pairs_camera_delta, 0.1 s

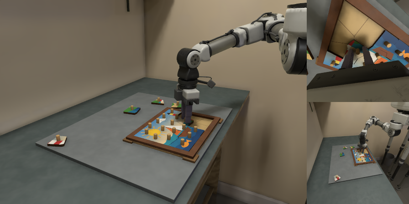R 123 60 830, 1 94 35, 22 34 -91, 28. Base. Camera 390, -1 -94 -35

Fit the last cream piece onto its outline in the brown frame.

position x=-2 y=-10 z=-4
